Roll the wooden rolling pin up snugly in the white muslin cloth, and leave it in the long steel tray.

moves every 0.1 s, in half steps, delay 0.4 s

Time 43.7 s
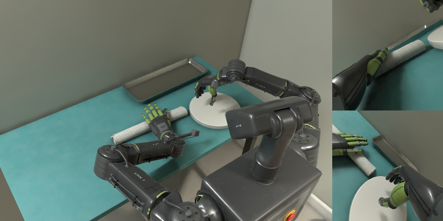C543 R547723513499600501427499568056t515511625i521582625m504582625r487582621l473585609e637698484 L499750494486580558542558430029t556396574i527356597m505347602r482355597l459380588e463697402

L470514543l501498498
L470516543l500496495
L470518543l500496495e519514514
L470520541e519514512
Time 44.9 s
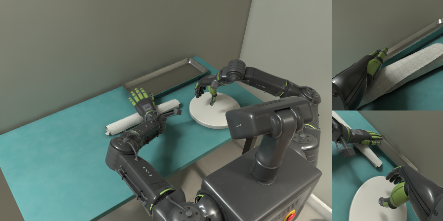C543 R547723513499600501427499568056t515511625i521582625m504582625r487582621l473585609e637698484 L483748519489582556543554428029t556396574i527356597m504347602r482355597l461378586e471696409

hold
hold
Ll500499499
hold
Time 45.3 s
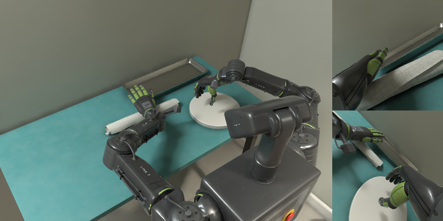C543 R547723513499600501427499568056t515511625i521582625m504582625r487582621l473585609e637698484 L483744519489581558543556429029t556396574i527356597m505347602r482355597l461380588e470694408

L496496496
hold
hold
hold
L491496485
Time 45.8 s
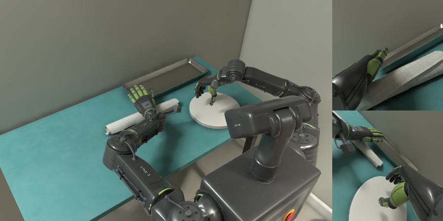C543 R547723513499600501427499568056t515511625i521582625m504582625r487582621l473585609e637698484 L483744520489581558543556430029t556396574i527356597m504347602r482355597l460377585e470694408

L481494470e476486480
L465490450
R496498496t500498500i500503500m500502500r500503500l500502500 L452490433
R486498495500502500500 L445490422e440484436
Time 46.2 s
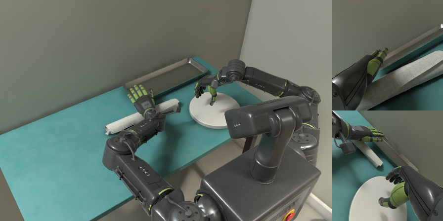C543 R547723513499600501427499568056t515511625i521582625m504582625r487582621l473585609e637698484 L483744519489581558543556430029t556396574i527356597m505347602r482355597l460377585e469694408

R472498495i500502500r500502500 L442488420e443478430
R452498493500504500500 L442488418
R435496491502506500500 L440490418
R421498488502506500500 L440490418e456488415
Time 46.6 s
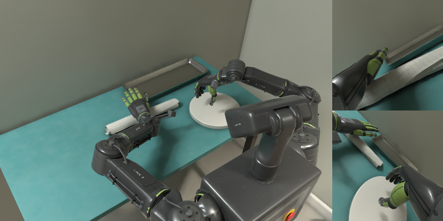C543 R547723513499600501427499568057t515511625i521583625m504583625r487583621l473586609e637698484 L476743510489581558543556430029t556396574i527356597m505347602r482355597l460377585e461692399

R417500488502508500500 L440490418
R417498490502508502500 L442488418
R419498490502508502500e453504505 L442490418e475490409
R419498488502506500500e413502501 L444488418e481486410
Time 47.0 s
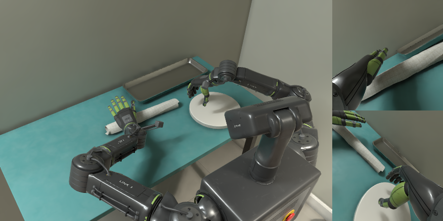C543 R537723512499600501429499570060t515510625i521584625m504584625r487585621l472587609e627699487 L464741492489581558544557430029t556396574i527356597m504347602r482355597l460377585e449689383

R417498490502508500500 L444488418e487492408
R415500489502508500500 L442490418e493496407
R419498490502508502500 L442488420
R421498488502506502500 L447488422
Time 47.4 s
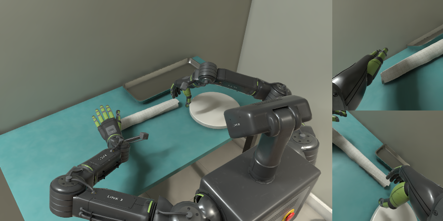C543 R519723510498600501433498574060t515510625i521584625m504584625r487585621l472587609e610698489 L451739475489581558544557430029t556396574i527356597m504347602r482355597l460377585e442687363

R423498488502506502500 L454488433
R431508487502506502500 L474494459
R441514482
R454520481
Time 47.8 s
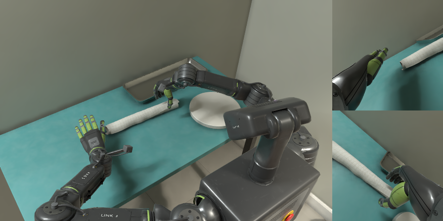C543 R501724508499600502437498578060t515510625i521584625m504584625r487585621l472587609e591699487 L439737457489581558544556430029t556396574i527356597m504347602r482355597l460377585e440685342

R466522479
R483514484
hold
R502498500500502500500 L502496498500500502500
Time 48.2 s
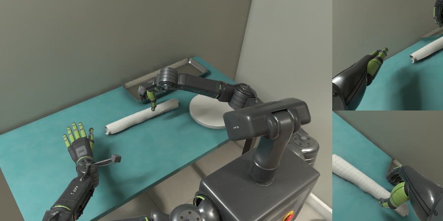C543 R485725505498600503440497580060t515510625i521584625m504584625r487585621l472587609e576697483 L432736448490580558544557430029t556396574i527356597m504347602r482355597l460377585e441686331

R504498500
hold
hold
hold
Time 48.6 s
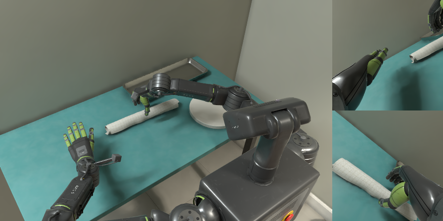C543 R480729502498600503440496580060t515510625i521584625m504584625r487585621l472587609e572698480 L432736448490581558544556430029t556396574i527356597m504347602r482355597l460377585e441686331

L504498500
R504496500 L506496503
hold
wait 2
R504508498i500499500r500499500
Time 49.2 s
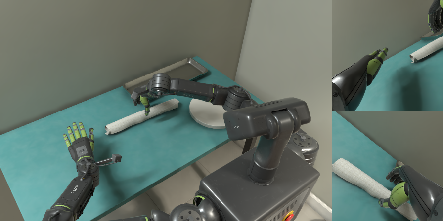C543 R480729502498600503441497580060t515510625i521584625m504584625r487585621l472587609e571698480 L432736448489581558543557430029t556396574i527356597m504347602r482355597l460377585e441686331

R504520500
R504534502500498500500
R504540502 L502498500
R504540502
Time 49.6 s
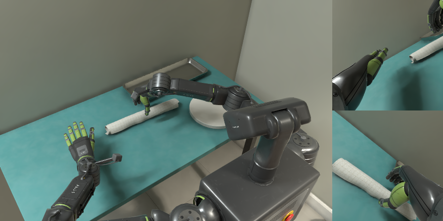C543 R481729502498600503441497580060t515510625i521584625m504584625r487585621l472587609e572698480 L433736448489581558543557430029t556396574i527356597m504347602r482355597l460377585e441686332

R504534500
R504528500
R502522498
R502510500
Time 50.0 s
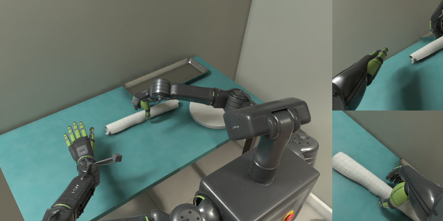C543 R481737502498600503440497580059t515509625i521584625m504584625r487584621l472587609e573701480 L433736448489581558543557430029t556396574i527356597m504347602r482355597l460377585e441686332

Rt500501500
hold
hold
R502498498t501512500i500488500m500488500r500488500l500487500
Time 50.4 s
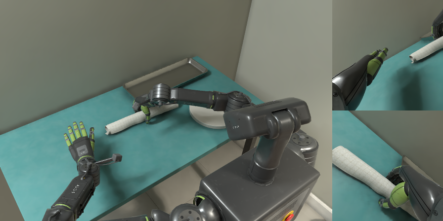C543 R481741503498600503440496580060t515509624i521584625m504584625r487584621l472587609e573704480 L433735448489581558543557430029t556396574i527356597m504347602r482355597l460377585e441686332

R504488498
Rt500511500i500488500m500488500r500488500l500488500
R502490500t500510500i500488500m500488500r500488500l500489500
Rt500510500i500494500m500495500r500495500l500495500
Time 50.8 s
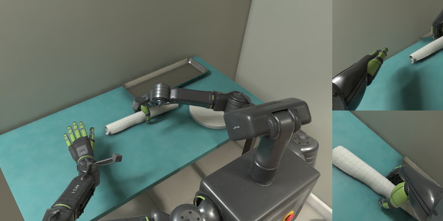C543 R481742503498600502440497580059t515509624i521583625m504584625r487584621l472586609e573704480 L433736448489581558543557430029t556396574i527356597m504347602r482355597l460377585e441686332

Rt500502499i500492499m500494499r500494500l500495500
Rt500507499m500496499r501492500l500494500
Rt500514497i500490498m500495499l500493500
Rt501521496i500489497m500495498
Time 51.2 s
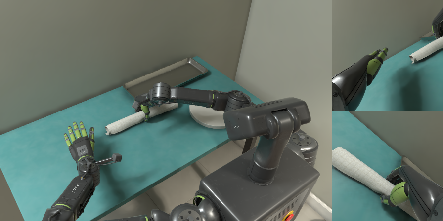C543 R481740503498600503440497580035t515519625i521569626m504568626r487567622l472568609e573703480 L433736448489581558543557430029t556396574i527356597m504347602r482355597l460377585e441686332

Rr500495498
R504492498r500494498
R504486498
R502472500r501495498
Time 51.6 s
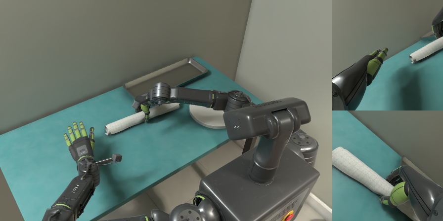C543 R481740503498600503440497580034t516517625i521567626m504566626r487564623l472561609e573703480 L433736448489581558543557430029t556396574i527356597m504347602r482355597l460377585e441686332

R502462500
R502446500
R502434498r500496499e490476497
R502430498e490470497
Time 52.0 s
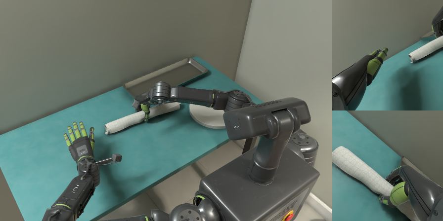C543 R481739503498600503440497580034t517517625i521567626m504565625r487563623l472560609e573703480 L433736448489581558543557430029t556396574i527356597m504347602r482355597l460377585e441686332

R504436498e494466499
R504458500e494482497
Re496494498
hold
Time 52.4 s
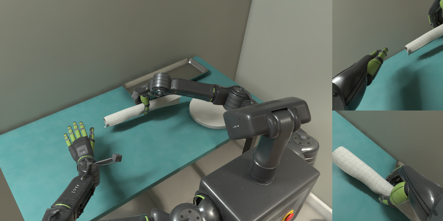C543 R481727502498600503440497580034t517517625i521567626m504565625r487563622l472561609e572698481 L433735448489581558543557430029t556396574i527356597m504347602r482355597l460377585e441686332

hold
hold
hold
hold
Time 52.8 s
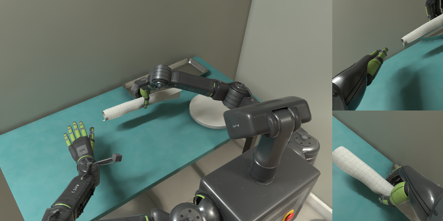C543 R481721502498600503440497580034t517517625i521567626m504565625r487563623l472560609e571693480 L432736448489581558543557430029t556396574i527356597m504347602r482355597l460377585e441686332

hold
hold
hold
hold
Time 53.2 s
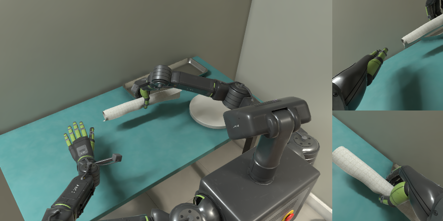C543 R481721503498600503440497580034t517517625i521567626m504565625r487563623l472561609e571693480 L433736448489581558543557430029t556396574i527356597m504347602r482355597l460377585e441686332

hold
hold
hold
hold
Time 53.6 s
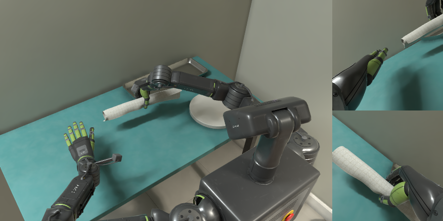C543 R481721503498600503440497580034t517517625i521567626m504565625r487563623l472561609e571693480 L433736448489581558543557430029t556396574i527356597m504347602r482355597l460377585e441686332

hold
hold
hold
hold
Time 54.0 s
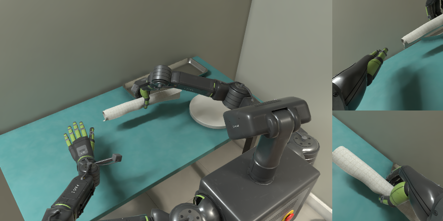C543 R481721503498600503440497580034t517517625i521567626m504565625r487563623l472561609e571693480 L433736448489581558543557430029t556396574i527356597m504347602r482355597l460377585e441686332

hold
hold
hold
hold
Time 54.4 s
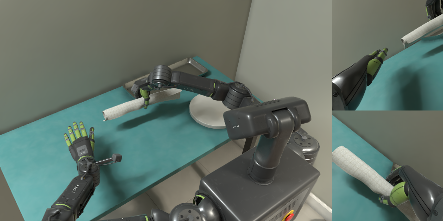C543 R481721503498600503440497580034t517517625i521567626m504565625r487563623l472561609e571693480 L433736448489581558543557430029t556396574i527356597m504347602r482355597l460377585e441686332

hold
hold
hold
hold
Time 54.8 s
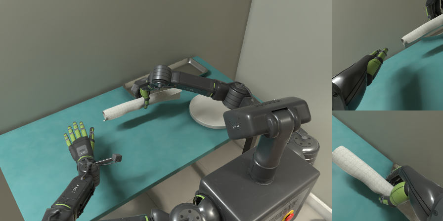C543 R481721503498600503440497580034t517517625i521567626m504565625r487563623l472561609e571693480 L433736448489581558543557430029t556396574i527356597m504347602r482355597l460377585e441686332

hold
hold
hold
hold
hold
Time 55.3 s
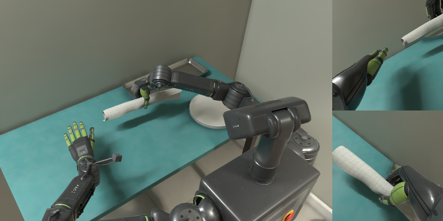C543 R481721503498600503440497580034t517517625i521567626m504565625r487563623l472561609e571693480 L433736448489581558543557430029t556396574i527356597m504347602r482355597l460377585e441686332

hold
hold
hold
hold
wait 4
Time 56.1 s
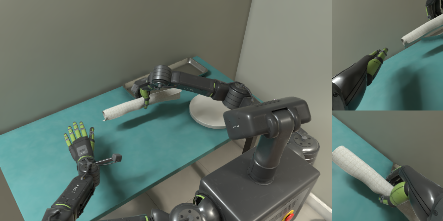C543 R481721503498600503440497580034t517517625i521567626m503565625r487563623l472561609e571693480 L433736448489581558543557430029t556396574i527356597m504347602r482355597l460377585e441686332

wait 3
B501499500
B502498500
B503496500
B504495500
B506495500
R504496500 B506494500
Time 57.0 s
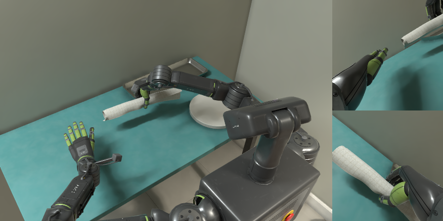C543 R481721503498600503440497580034t517517625i521567626m503565625r487563623l472561609e571693481 L433736449489581558543557430029t556396574i527356597m504347602r482355597l460377585e441686332

B506493500
B507493500
B508493500
B507493500
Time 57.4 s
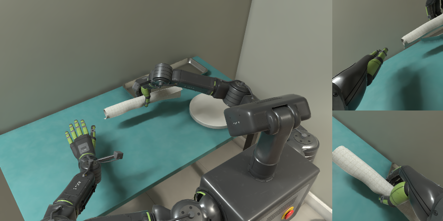C543 R482721506498600503440497580034t517517625i521567626m503565625r487563623l472561609e572693483 L433736452489581558543557430029t556396574i527356597m504347602r482355597l460377585e442686335

B507493500
B507493500
B506493500
B505494500
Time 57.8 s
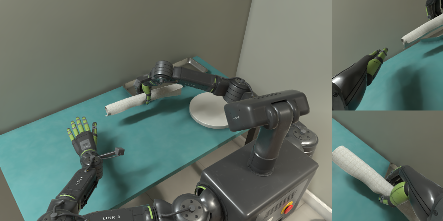C543 R482721510498600503440497580034t517517625i521567626m503565625r487563623l472561609e572693487 L434736456489581558543557430029t556396574i527356597m504347602r482355597l460377585e442686339

B505495500
B504496500
B503497500
hold
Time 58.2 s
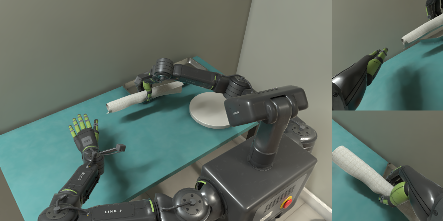C543 R483721514498600503440497580034t517517625i521567626m503565625r487563623l472561609e573693491 L435736460489581558543557430029t556396574i527356597m504347602r482355597l460377585e443686343

hold
B501499500
B502498500
B504496500
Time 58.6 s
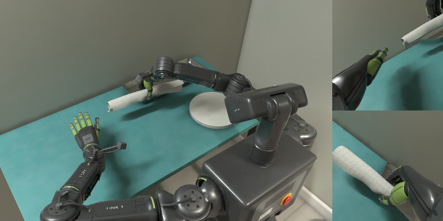C543 R483721516498600503440497580034t517517625i521567626m503565625r487563623l472561609e573693494 L435736462489581558543557430029t556396574i527356597m504347602r482355597l460377585e444686345

B505495499
B505494500
B506494500
B507493500
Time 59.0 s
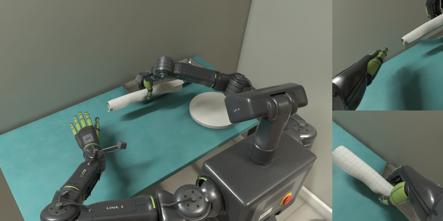C543 R483720517498600503440497580034t517517625i521567626m503565625r487563623l472561609e573693495 L435736462489581558543557430029t556396574i527356597m504347602r482355597l460377585e444686346

B507493500
B507493500
B507493500
B506494500
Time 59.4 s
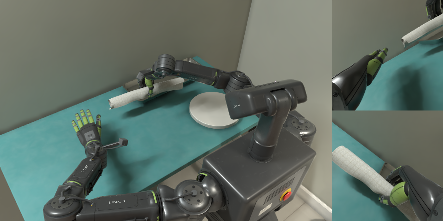C543 R484721521498600503440497580034t517517625i521567626m503565625r487563623l472561609e574693498 L436736466489581558543557430029t556396574i527356597m504347602r482355597l460377585e444686349

B505495500
B504496500
B503497500
hold
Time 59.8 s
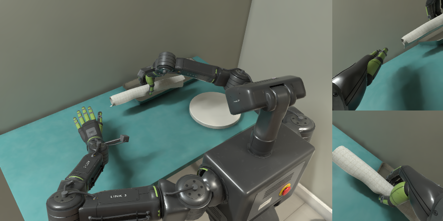C543 R485721525498600503440497580034t517517625i521567626m503565625r487563623l472561609e575693502 L436736471489581558543557430029t556396574i527356597m504347602r482355597l460377585e445686354

hold
hold
hold
hold
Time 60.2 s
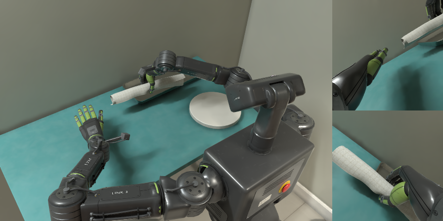C543 R485721527498600503440497580034t517517625i521567626m503565625r487563623l472561609e575693505 L437736473489581558543557430029t556396574i527356597m504347602r482355597l460377585e445686356

hold
hold
hold
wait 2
R511496513
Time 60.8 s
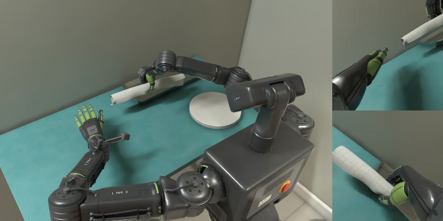C543 R485721527498600503440497580034t517517625i521567626m503565625r487563623l472561609e575693505 L437736473489581558543557430029t556396574i527356597m504347602r482355597l460377585e445686356

R519496530502498502500
R533498556506496505500
R545500575505494507500
R552498588505492507500
R553498592507492507500
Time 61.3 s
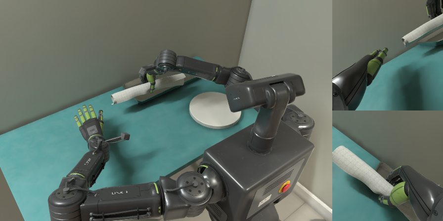C543 R486721529498600503440496580034t517517625i521567626m503565625r487563623l472561609e576693505 L437736473489581558543557430029t556396574i527356597m504347602r482355597l460377585e445686356

R551498592507494507500
R549500589507494507500
R540508580507494507500
R529520569506496505500
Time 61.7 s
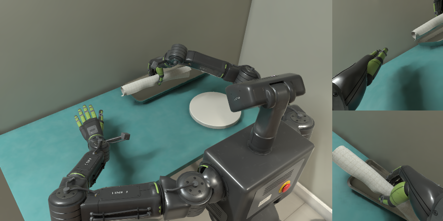C543 R495721546494600507436491576034t517517625i521567626m503565625r487563623l472561609e585695509 L437736473489581558543557430029t556396574i527356597m504347602r482355597l460377585e445686356

R511534551504496502500
R499542532
R497542512
R502536500
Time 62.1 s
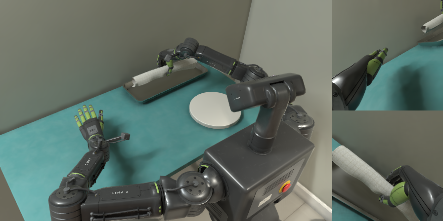C543 R504723564489599512433484573034t517517625i521567626m503565625r487563623l472561609e594696511 L437736473489581558543557430029t556396574i527356597m504347602r482355597l460377585e445686356

R509528491e506526499
R512522485
R514522485
R511518487
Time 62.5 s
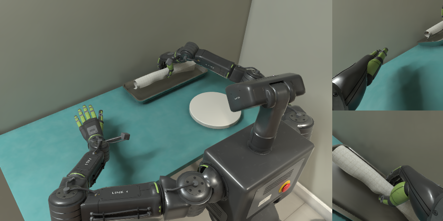C543 R504731570488599512432483572034t517518625i521567626m503565625r487563623l472561609e592699511 L437736473489581558543557430029t556396574i527356597m504347602r482355597l460377585e445686356

R509510491t498514497i500495498m501501499r500502499l500506501
Rt498503499i500506499m500510500r500510500l499514501
Rt498494499i500514499m500516500r501515500l500517500
Rt499491500i500513500m500514501r501512499l500513500
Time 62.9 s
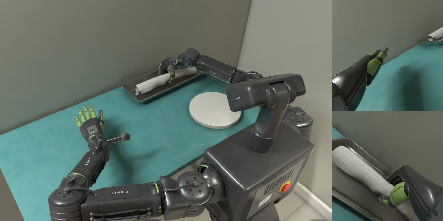C543 R506738568488598513433483572034t517518625i521567626m503565625r487563623l472561609e595704511 L437736473489581558543557430029t556396574i527356597m504347602r482355597l460377585e445686356

Ri500509500m500508500r500511499l501511499
Rt500497500i500503500m500502500r500506499
hold
Ri500499500
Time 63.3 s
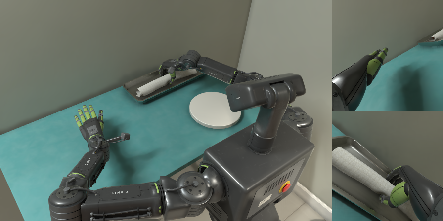C543 R506739567488598513433482572047t515516624i521578625m504578625r488575622l472576610e597705511 L437736473489581558543557430029t556396574i527356597m504347602r482355597l460377585e445686356

hold
hold
R502492498
R502482500
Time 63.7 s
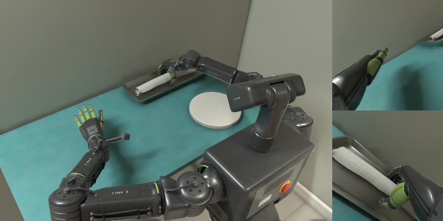C543 R506739567488598513433483572057t515511624i521583625m504582625r488583621l473584609e597705511 L437736473489581558543557430029t556396574i527356597m504347602r482355597l460377585e445686356

R502468500
R502458498
R504450496
R509450493
R518452480
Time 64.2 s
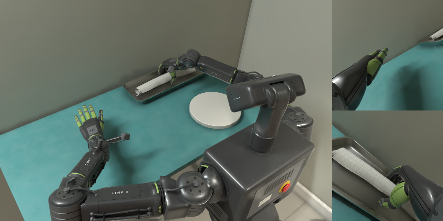C543 R506738567488598513432483572056t515511624i521583625m504582625r488583621l473585609e597704511 L437736473489581558543557430029t556396574i527356597m504347602r482355597l460377585e445686356

R530456465
R543458450
R550460441
R550464439
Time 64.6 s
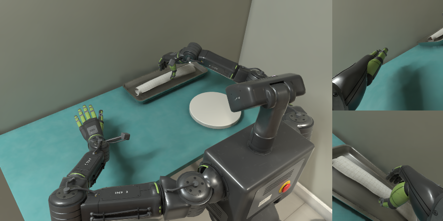C543 R507728567488598513433483572056t515511624i521582625m504582625r488583621l473585609e597700512 L437736473489581558543557430029t556396574i527356597m504347602r482355597l460377585e445686356

R544468446
R527480467
hold
hold
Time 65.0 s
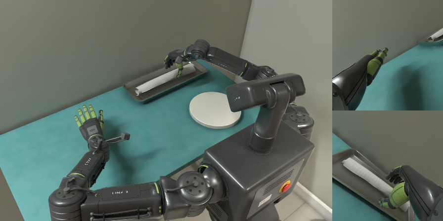C543 R515719557488598513433482572056t515511624i521582625m504582625r488583621l473585609e608698513 L437736473489581558543557430029t556396574i527356597m504347602r482355597l460377585e445686356

hold
hold
hold
hold
